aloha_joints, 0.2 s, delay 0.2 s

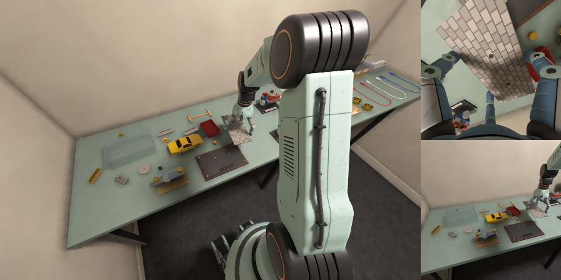R joints 19 28 100 4 44 -44, 465 -169 114, 1 -1 -100, 92 38 1, 117, tips 0 -67 147, 59 34 147, -56 30 148. Torso joints 275. Base. Camera 40 180 697, 55 -25 -80, -41 -91 0
[0.340, 0.485, 1.746, 0.062, 0.772, -0.775, 0.82, 0.000, -0.067, 0.147, 0.059, 0.034, 0.147, -0.056, 0.030, 0.148, 0.275, 0.000, 0.000, 0.000]

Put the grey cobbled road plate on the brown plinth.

[0.273, 0.396, 1.908, 0.060, 0.702, -0.213, 0.72, 0.000, -0.065, 0.148, 0.051, 0.029, 0.148, -0.050, 0.029, 0.148, 0.275, 0.000, 0.000, 0.000]
